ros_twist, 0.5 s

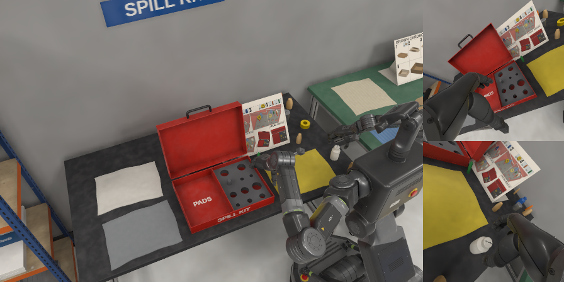R 375 -165 111, 0 0 -100, 90 43 0, 66, tips 15 6 124, 24 86 126, 6 88 125, -10 40 66, -21 39 60. L 268 396 337, 0 0 -100, -100 0 0, 96, tips 15 12 123, 21 -106 124, 4 -106 125, -13 -107 122, -28 -104 102. Base. Camera -453 996 1484, 63 -31 -71, -49 -87 -5

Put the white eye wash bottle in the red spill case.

right_twist: {linear: {x: 0.000, y: 0.001, z: -0.078}, angular: {x: 0.00, y: 0.00, z: 0.00}}
right_gripper: {position: 0.061}
right_thumb: {thumb_x: 0.000, thumb_y: 0.001, thumb_z: 0.000}
right_index: {index_x: -0.001, index_y: 0.000, index_z: 0.000}
right_middle: {middle_x: 0.002, middle_y: -0.006, middle_z: 0.000}
right_ring: {ring_x: 0.001, ring_y: 0.001, ring_z: -0.002}
right_little: {little_x: -0.001, little_y: 0.001, little_z: -0.001}
left_twist: {linear: {x: -0.001, y: 0.000, z: 0.000}, angular: {x: 0.00, y: 0.00, z: 0.00}}
left_gripper: {position: 0.096}
left_thumb: {thumb_x: 0.000, thumb_y: 0.000, thumb_z: 0.000}
left_index: {index_x: 0.000, index_y: 0.000, index_z: 0.000}
left_middle: {middle_x: 0.000, middle_y: 0.000, middle_z: 0.000}
left_ring: {ring_x: 0.000, ring_y: 0.000, ring_z: 0.000}
left_little: {little_x: 0.000, little_y: 0.000, little_z: 0.000}
cmd_vel: {linear: {x: 0.000, y: 0.000}, angular: {z: 0.000}}
